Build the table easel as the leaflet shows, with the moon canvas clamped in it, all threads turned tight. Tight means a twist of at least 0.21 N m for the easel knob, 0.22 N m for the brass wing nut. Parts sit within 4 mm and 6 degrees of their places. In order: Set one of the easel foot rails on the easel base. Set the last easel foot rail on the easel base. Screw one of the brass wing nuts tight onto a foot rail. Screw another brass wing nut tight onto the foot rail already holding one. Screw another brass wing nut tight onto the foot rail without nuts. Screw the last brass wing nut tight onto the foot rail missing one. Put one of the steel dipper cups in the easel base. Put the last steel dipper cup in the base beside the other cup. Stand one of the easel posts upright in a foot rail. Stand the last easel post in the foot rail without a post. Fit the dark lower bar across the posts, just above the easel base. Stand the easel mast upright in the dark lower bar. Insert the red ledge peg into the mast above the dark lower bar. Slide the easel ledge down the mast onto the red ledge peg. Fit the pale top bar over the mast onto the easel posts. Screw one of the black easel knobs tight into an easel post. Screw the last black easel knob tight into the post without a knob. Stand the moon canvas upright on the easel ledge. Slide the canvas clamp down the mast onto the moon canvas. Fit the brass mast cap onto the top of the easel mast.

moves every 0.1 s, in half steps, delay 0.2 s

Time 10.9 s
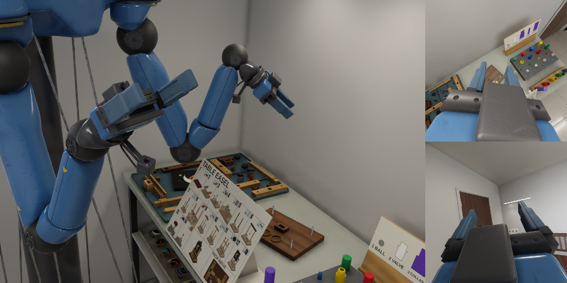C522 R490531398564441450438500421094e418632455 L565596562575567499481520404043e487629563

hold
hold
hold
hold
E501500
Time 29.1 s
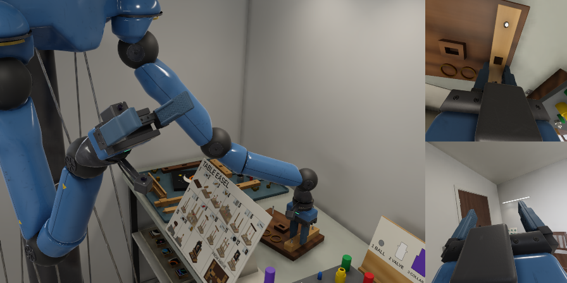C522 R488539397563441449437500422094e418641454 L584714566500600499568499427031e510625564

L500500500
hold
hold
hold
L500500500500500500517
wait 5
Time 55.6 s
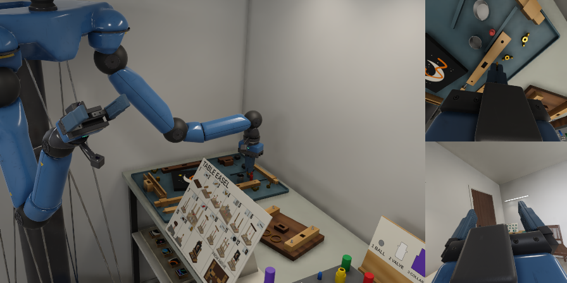C522 R452562463562441449436500423094e382663520 L550701665501600501582500443003e473647643

L545500378
L544502380499496497500
L542500385499496497500
L537502396498496499500
L527506423
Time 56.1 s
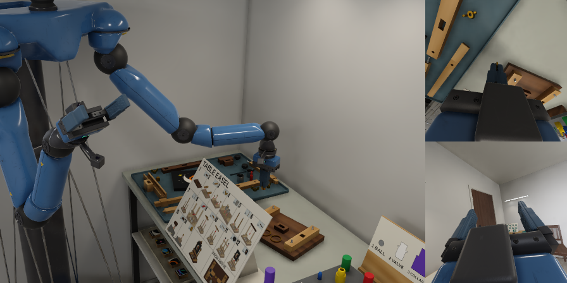C522 R452562463562441449436500423094e382663520 L562700632500600501585501447003e482641629

L516512453500498500500
L507516479
L502516495
L500510500
hold
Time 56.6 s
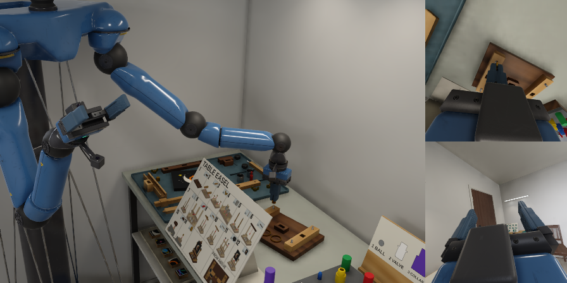C522 R452562462562441449436500423094e382663520 L569703613499600501586501449003e490632621

hold
hold
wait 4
L500500500
L501502498
L501506498
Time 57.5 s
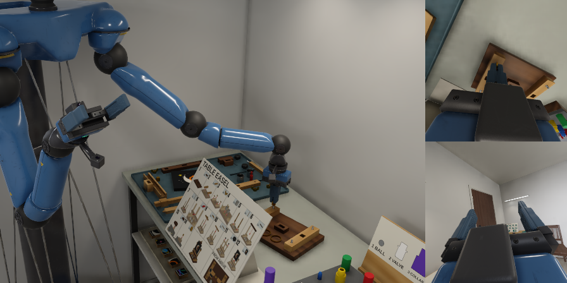C522 R452562463562441449436500423094e382663520 L569704613500600500586500449003e490632621

L498508499
L497510501
L499510502
L500510500
L500508500
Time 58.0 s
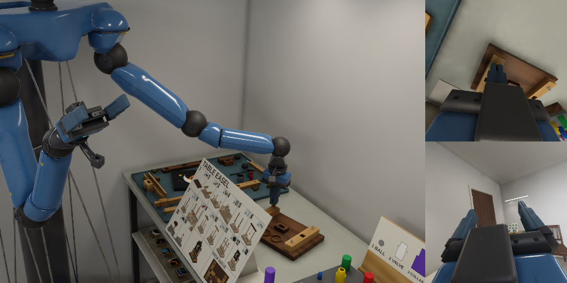C522 R452562463562441449436500423094e382663520 L569706613500600501586500449003e491631620

hold
hold
hold
L500504500500546500500
L500502500498590499500
L500502500498606499500
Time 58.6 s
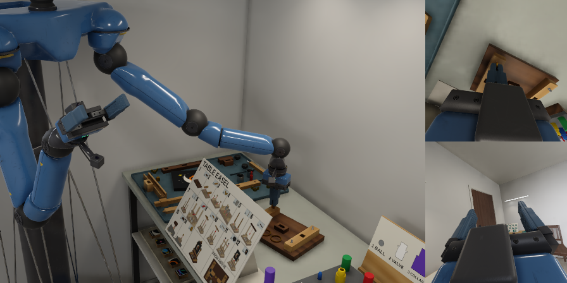C522 R452562463562441449436500423094e382663520 L569707613500600500586500449003e491630621

L500502500500608500500
L500502500500608500500
L500502500500606500500
L500502500500606500500
L500500500500606500500
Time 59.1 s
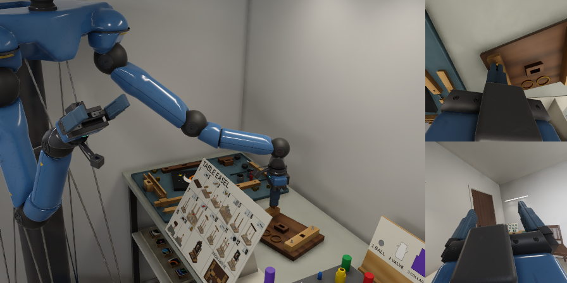C522 R452562463562441449436500423094e382663520 L569707613501600500519500402003e491631621

L500500500500608500500
L500500500500608500500
L500500500500606500500
L500500500500606500500
L500500500500606500500
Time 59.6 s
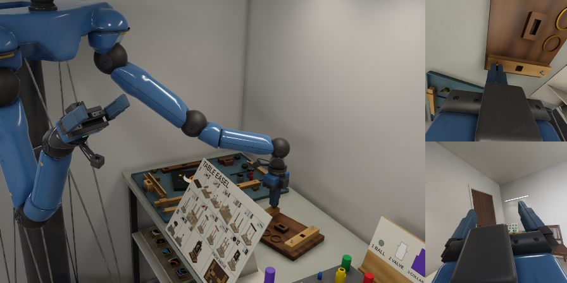C522 R452562463562441449436500423094e382663520 L569707613500600499420500440003e491631621

L500500500500606500500
L499500502500608500500
L499500502500608500500
L500500500500606500500
L502500501500606500500
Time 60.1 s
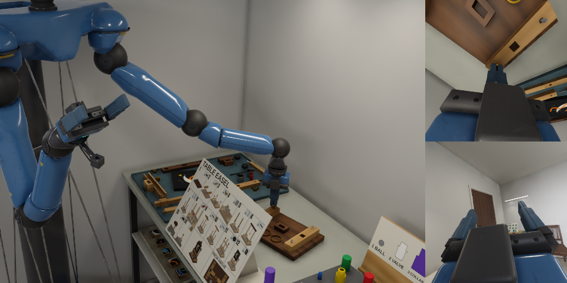C522 R452562463562441449436500423094e382663520 L568708613500600500407500537003e491631621

L502500501500606500500
L502500501498600499500
L502500501498562499500
hold
L502500501500502500500
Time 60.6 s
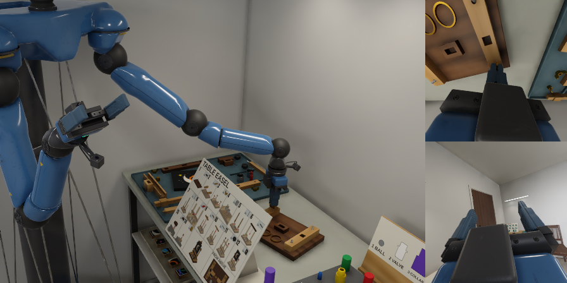C522 R452562463562441449436500423094e382663520 L568708613500600500480500598003e491630621

L502500501500500500500
hold
L502500501500500500537
hold
hold
hold
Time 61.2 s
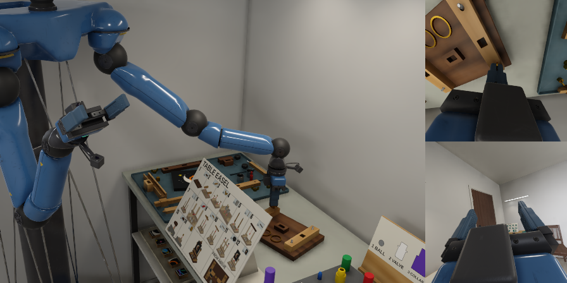C522 R452562463562441449436500423094e382663520 L568708613500600500490500599003e491631621

hold
L498500499
L498500499500492500500
L498500499500452500500
L500498500500412500500
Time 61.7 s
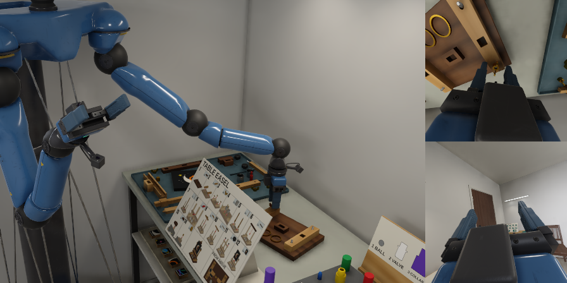C522 R452562463562441449436500423094e382663520 L569708613500600500490500599040e491630621

L500498500500394500500
L500500500500390500500
L500500500500390500500
L500498500502390501500
L500498500502392501500
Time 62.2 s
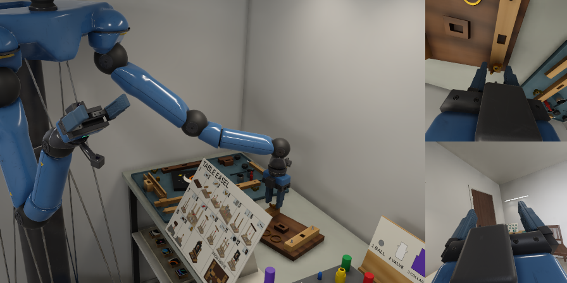C522 R452562463562441449436500423094e382663520 L569708613500600499430500572040e491631621

L500498500500392500500
L500500500500390500500
L500500500500390500500
L500498500500390500500
L497500501500390500500
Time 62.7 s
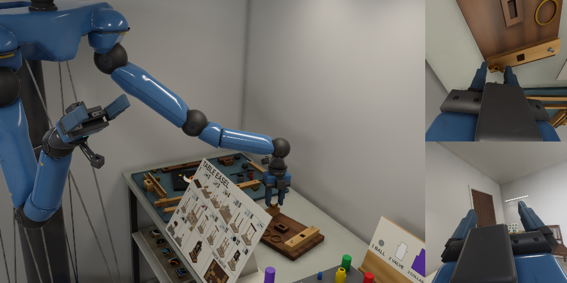C522 R452562463562441449436500423094e382663520 L569708613500600500406500466040e491630621

L499500502500390500500
L500500500500390500500
L500498500500392500500
L500500500502392501500
L500500500502390501500
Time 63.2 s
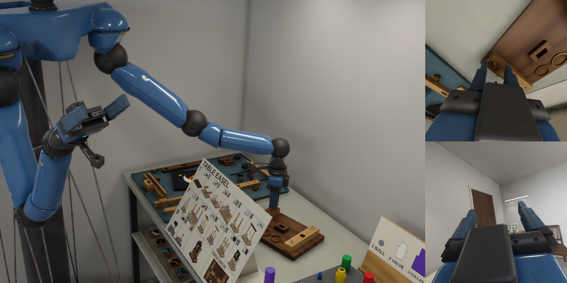C522 R452562463562441449436500423094e382663520 L569708613500600500483500401040e491631621

L500498500501390498500
L500498500501390498500
L498500499500390500500
L500500500500390500500
L499500502500392500500
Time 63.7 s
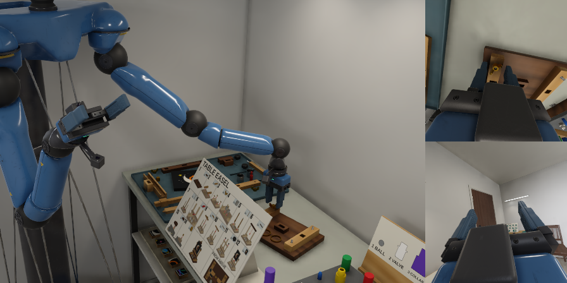C522 R452562463562441449436500423094e382663520 L569708613500600501577500436040e491631620

L499498502500392500500
L500498500500390500500
L500498500501390498500
L500500500501390498500
L498500499500390500500
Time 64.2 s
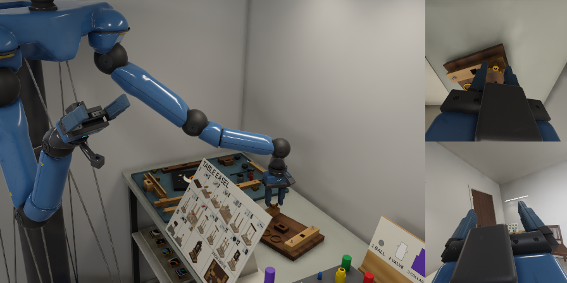C522 R452562463562441449436500423094e382663520 L569708613499600500597500524040e492630621

L500498500500398500500
L500500500500438500500
L500500500500478500500
hold
hold
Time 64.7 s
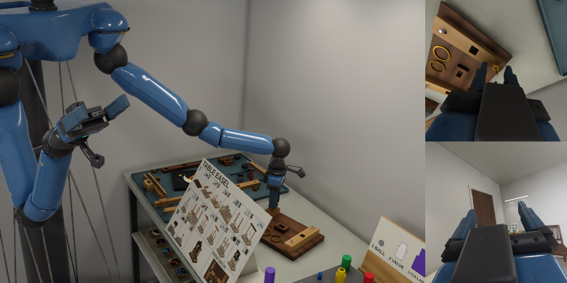C522 R452562463562441449436500423094e382663520 L569707613500600500534500594040e491630621

L498500499500502500460
hold
L500500500500500500500
hold
hold
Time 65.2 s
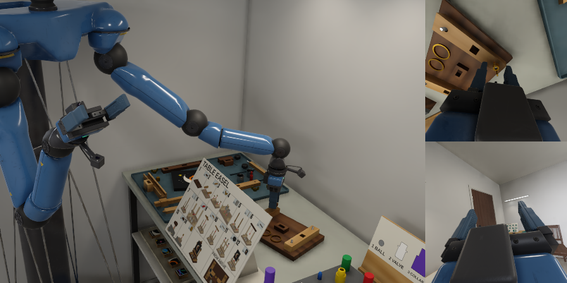C522 R452562463562441449436500423094e382663520 L569708613500600500531500595040e491630621

hold
hold
hold
L500498500500508500500
L500498500500546500500
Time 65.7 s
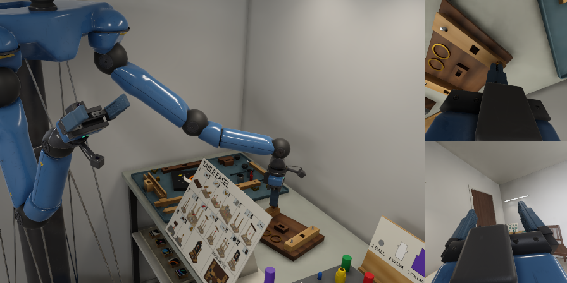C522 R452562463562441449436500423094e382663520 L569708613500600500531500595003e492630621

L500498500500588500500
L499498502500606500500
L499498502500608500500
L499498502500610500500
L500498500500610500500
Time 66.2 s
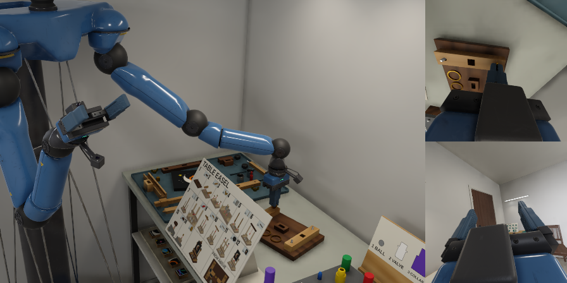C522 R452562463562441449436500423094e382663520 L569708613500600500582500557003e491630620

L500498500500610500500
L500498500500610500500
L501498503500610500500
L502498501500610500500
L502498501500610500500
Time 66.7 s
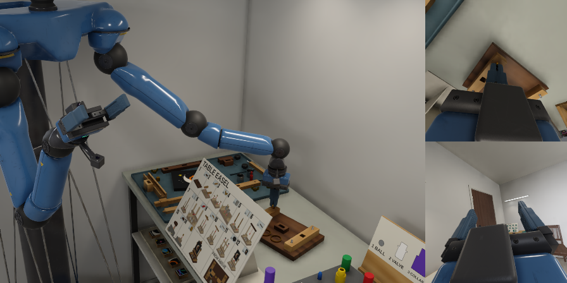C522 R452562463562441449436500423094e382663520 L569708613500600501590500457003e491631620

L500498500499610502500
L500498500499610502500
L500498500500610500500
L500498500500610500500
L500498500500610500500
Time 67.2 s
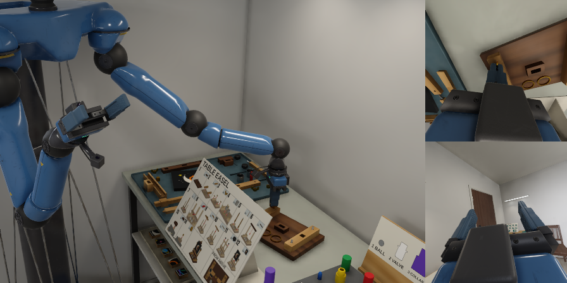C522 R452562463562441449436500423094e382663520 L569708613500600500518500402003e491631621

L500498500500610500500
L500498500499610502500
L500498500499610502500
L500498500500610500500
L498498499500610500500
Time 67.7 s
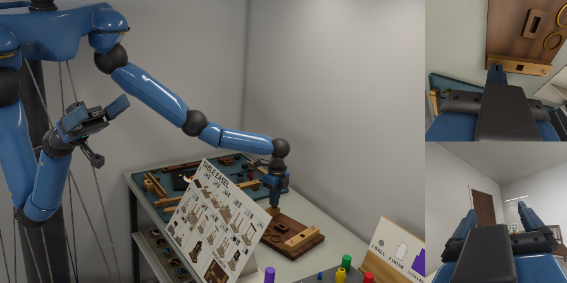C522 R452562463562441449436500423094e382663520 L569708613500600500417500444003e491631621

L499498497500610500500
L499498497500610500500
L498498499500610500500
L498498499500610500500
L498498499500610500500
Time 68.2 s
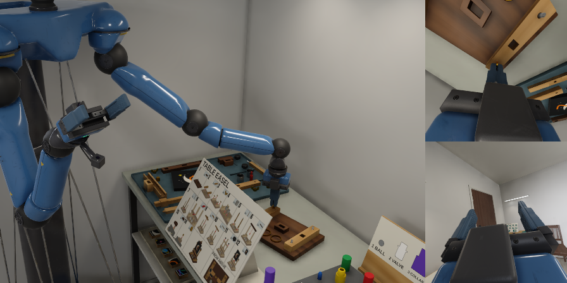C522 R452562463562441449436500423094e382663520 L569708613500600500406500534003e491630621

L498498499499610502500
L498498499499602502500
L498498499498564499500
hold
hold
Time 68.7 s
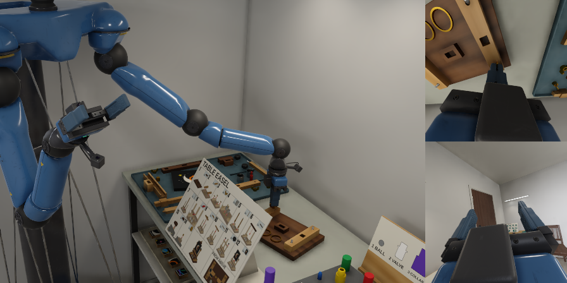C522 R452562463562441449436500423094e382663520 L569708613500600500486500599003e492630620

L498498499500500500500
L498498499500500500537
hold
hold
hold
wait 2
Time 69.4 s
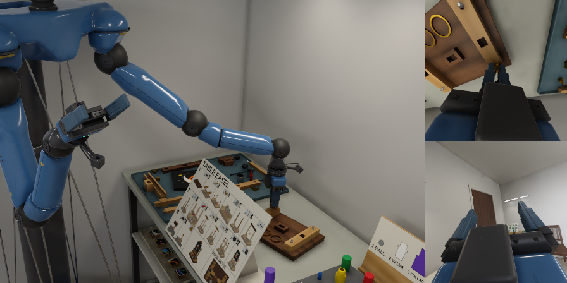C522 R452562463562441449436500423094e382663520 L569708613500600500489500599019e491631621

hold
hold
L500500500500492500500
L500500500500454500500
L500498500500412500500
L500498500500394500500
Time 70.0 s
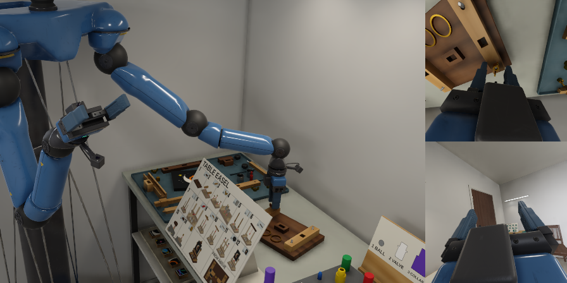C522 R452562463562441449436500423094e382663520 L569708613500600500487500599040e491631621

L499500502500392500500
L497500501500390500500
L498500499500390500500
L500500500500390500500
L500498500500392500500
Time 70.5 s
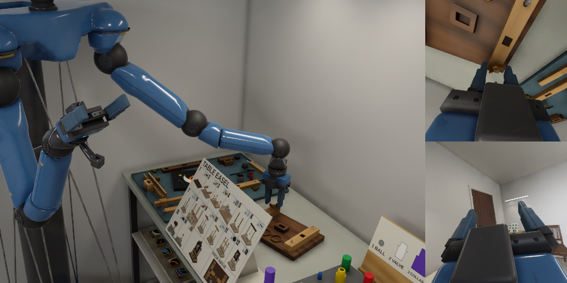C522 R452562463562441449436500423094e382663520 L569708613500600500412500547040e491631621

L500498500500390500500
L500500500500390500500
L500500500500392500500
L500498500500392500500
L500498500500390500500
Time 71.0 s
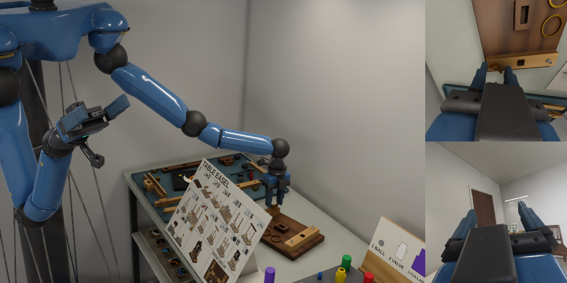C522 R452562463562441449436500423094e382663520 L569708613501600500415500447040e491631621

L500500500500390500500
L500500500500390500500
L500498500500390500500
L500498500500390500500
L498500499500390500500
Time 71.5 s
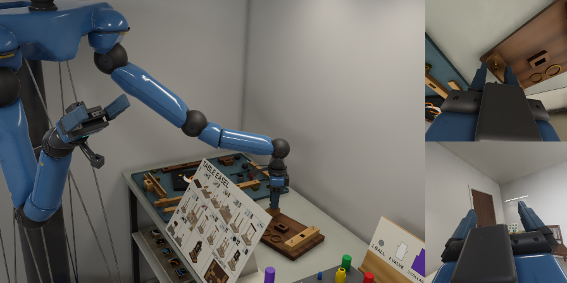C522 R452562463562441449436500423094e382663520 L569708613500600500503500400040e491631621

L497500501500390500500
L499500502500390500500
L500500500500390500500
L500498500500392500500
L500498500501392498500
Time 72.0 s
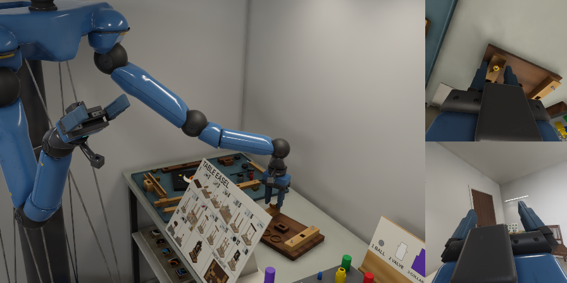C522 R452562463562441449436500423094e382663520 L569708613500600500588500453040e491631621

L500498500501390498500
L498500499500390500500
L500500500500390500500
L500500500500390500500
L500500500500398500500
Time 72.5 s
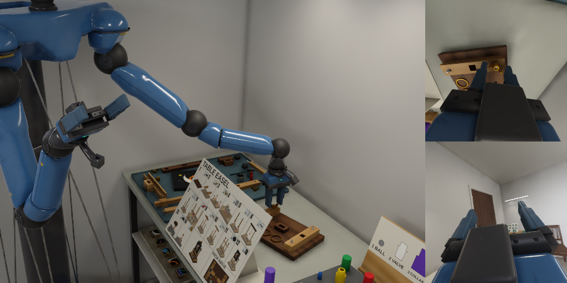C522 R452562463562441449436500423094e382663520 L569708613500600500590500544040e491631620

L500498500500438500500
L500498500500478500500
hold
hold
L500500500500502500460
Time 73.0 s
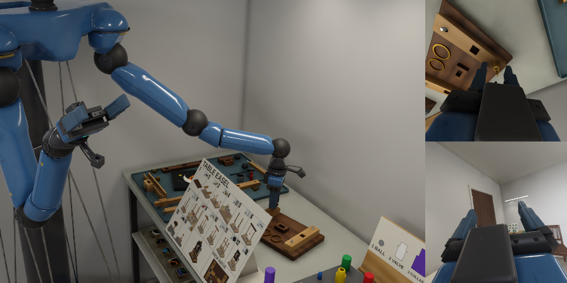C522 R452562463562441449436500423094e382663520 L569708613500600500530500595040e492630621

hold
hold
hold
hold
hold
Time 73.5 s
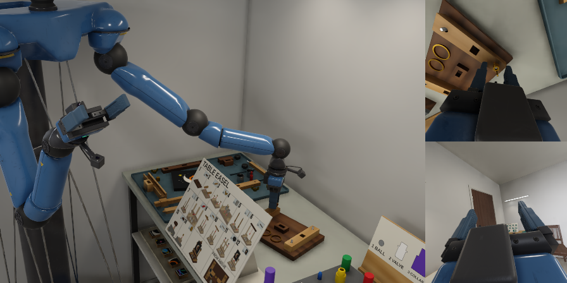C522 R452562463562441449436500423094e382663520 L569708613499600500531500595040e492630621

hold
hold
L500498500500508500500
L500498500500546500500
L500498500500586500500
